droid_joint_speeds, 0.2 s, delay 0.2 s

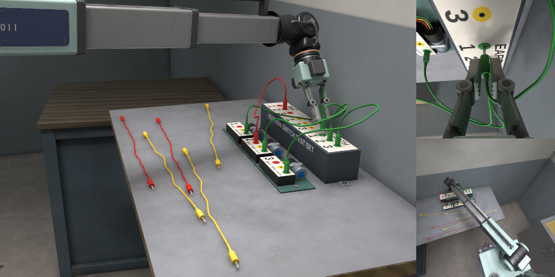R joints -20 85 222 218 -33 -95 111, 899 180 121, 3 -56 -83, 100 0 4, 11. Torso joints 703. Base. Camera 343 -805 478, 25 90 -35, 96 -27 0

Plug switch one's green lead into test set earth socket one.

[0.00, 0.00, 0.000, 0.000, 0.00, 0.00, 0.00, 1.00, 0.000, 0.000, 0.000, 0.00]
